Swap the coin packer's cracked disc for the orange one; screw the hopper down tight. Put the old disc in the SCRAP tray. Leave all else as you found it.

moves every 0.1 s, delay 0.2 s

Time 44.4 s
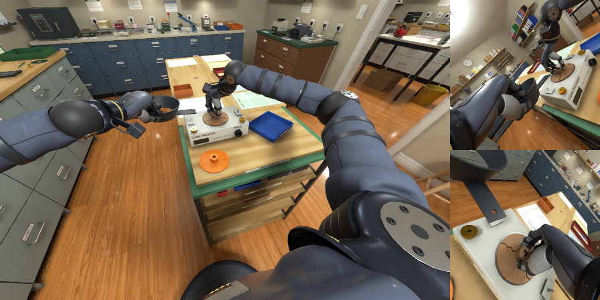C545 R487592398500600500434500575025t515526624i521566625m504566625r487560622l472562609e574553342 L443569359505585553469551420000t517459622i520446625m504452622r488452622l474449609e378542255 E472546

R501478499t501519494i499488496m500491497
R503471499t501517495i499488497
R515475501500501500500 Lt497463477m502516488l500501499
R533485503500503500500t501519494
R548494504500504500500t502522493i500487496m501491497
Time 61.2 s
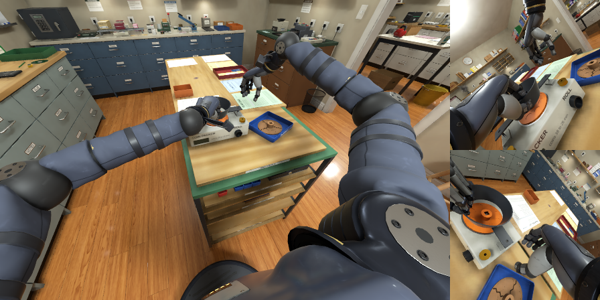C545 R526576410500600500430500572044t515518624i521576626m504577626r487577622l473578609e592549333 L490584384510582556477557421000t517459623i521447625m505452622r487451621l474449609e415558287 E472546

hold
L500500499
L500501499
L501502500
hold
L500501500
L499501500
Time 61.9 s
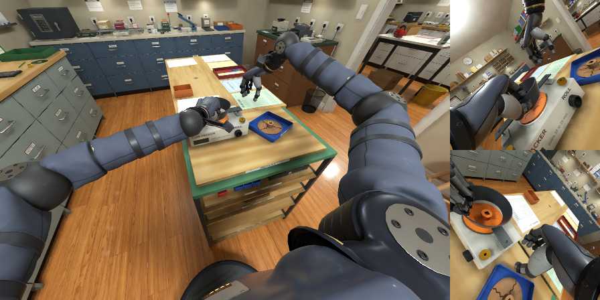C545 R526576410500600500430500572044t515518624i521576626m504577626r487577622l473578609e592549334 L490585384510582556477557421000t517459623i521447625m505452622r487451621l474449609e416559287 E472546

L498501500
L498500499
L500500498
L501501498
L502501499
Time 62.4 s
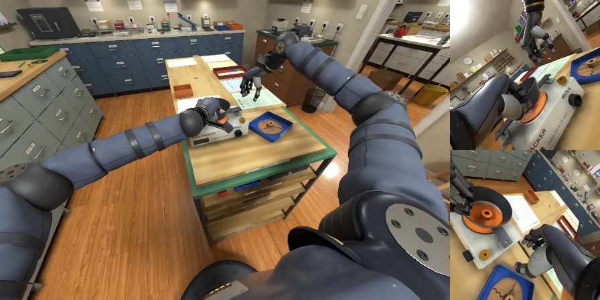C545 R526576410500600500430500572044t515518624i521576626m504577626r487577622l473578609e592549334 L489585384510582556477557421000t517459623i521447625m505452622r487451621l474449609e415559287 E472546

hold
L501501500
L500501501
L499503500
L499505499
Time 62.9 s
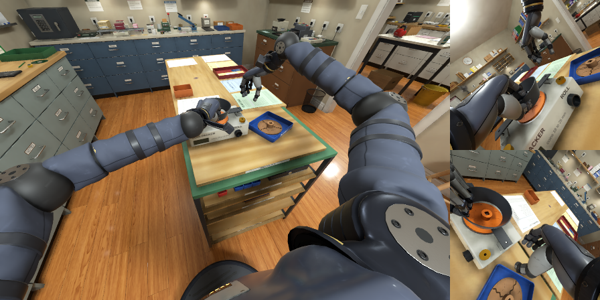C545 R526576410500600500430500572044t515518624i521576626m504577626r487577622l473578609e592549334 L490586384510582556477557421000t517459623i521447625m505452622r487451621l474449609e416560287 E472546

L499506499
L500505500
L500504500
hold
hold
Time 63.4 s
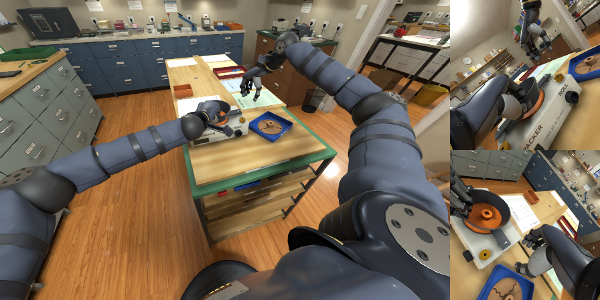C545 R526576410500600500430500572044t515518624i521576626m504577626r487577622l473578609e592549334 L490589384510582556477557421000t517459623i521447625m505452622r487451621l474449609e416562287 E472546

Ll499501500
L500500500
hold
Rt500504500i500494499m500495499r500495500l499496500 L500500499t497470484i498520490m500512491
Rt500505500i500493499m500494499 Lt498489496i499507497m500504497l500501500
Rm500495500r500495500l500495500 Lt500501500i500499500m500499500r500499500l500499500
Ri500499500m500500501 Lt500502500i500498500m500498500r500497500l499498500
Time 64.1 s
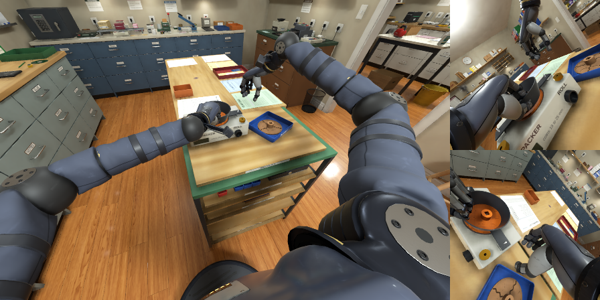C545 R526576410500600500430500572037t515520624i521571625m504573625r487573622l472575609e592549334 L490589383510582556477557421000t518460623i521446625m505451622r487451621l474449609e416562287 E472546

Rt500511498i500495499m500498499 Lt499503500i500497500m500497500r500496500l500499499
Rt500503499i500499500m500498499 Lt499504500i500497500m500497500r500495500l500499499
Rt501512497i500494499m500495499 Lt498513501i500487500m500486502r500485500l499485500
Rt499496501i500502501m500500501 Lt498513501i500487500m500484502r500487500
Ri500503501 Lt498509501i500491500m499487502r500489500
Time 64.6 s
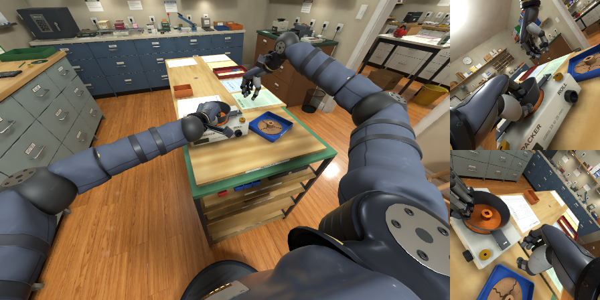C545 R526576410500600500430500572024t516529623i521567625m504569624r487571622l473573609e592549334 L490589383510582556477557421010t517467623i521439625m505444623r487443621l473443609e416562287 E472546

Rt499493502 Lr500493500l500492500
hold
Lm500499500
L500498499m500499500
L498489493
